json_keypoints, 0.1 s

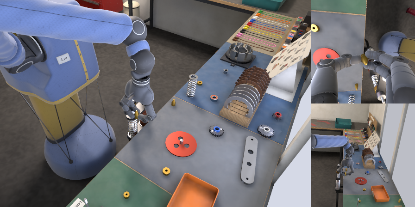R 706 -164 128, -9 0 -100, -100 3 9, 6, tips 0 -16 158, 15 14 162, -15 11 159. Base. Camera 1088 -664 782, -38 63 -68, 84 54 3
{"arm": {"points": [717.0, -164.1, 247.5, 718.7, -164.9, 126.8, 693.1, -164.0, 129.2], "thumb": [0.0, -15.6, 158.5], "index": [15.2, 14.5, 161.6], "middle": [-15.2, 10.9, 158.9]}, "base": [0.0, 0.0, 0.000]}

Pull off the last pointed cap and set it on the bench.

{"arm": {"points": [731.4, -175.8, 200.1, 731.4, -176.8, 79.7, 711.4, -176.1, 81.4], "thumb": [0.0, 2.4, 145.5], "index": [15.2, -6.5, 147.6], "middle": [-15.2, -0.1, 153.9]}}
